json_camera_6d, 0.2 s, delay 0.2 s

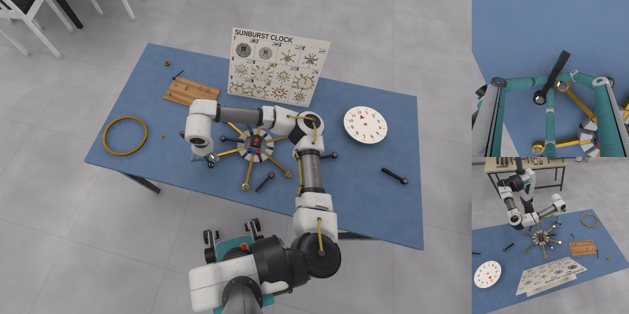R -131 3 952, -4 29 96, 83 -52 20, 18, tips 0 -11 197, 16 7 199, -15 8 200. Base. Camera 1755, 0 -36 -93
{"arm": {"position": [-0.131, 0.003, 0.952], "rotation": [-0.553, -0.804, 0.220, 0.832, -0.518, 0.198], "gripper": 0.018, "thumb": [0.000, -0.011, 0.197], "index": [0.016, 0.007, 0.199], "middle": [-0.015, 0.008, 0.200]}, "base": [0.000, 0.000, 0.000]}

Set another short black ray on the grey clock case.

{"arm": {"position": [-0.043, 0.010, 0.949], "rotation": [0.245, -0.940, 0.236, 0.969, 0.230, -0.093], "gripper": 0.003, "thumb": [0.000, -0.004, 0.195], "index": [0.014, 0.000, 0.197], "middle": [-0.013, 0.001, 0.198]}, "base": [0.000, 0.000, 0.000]}
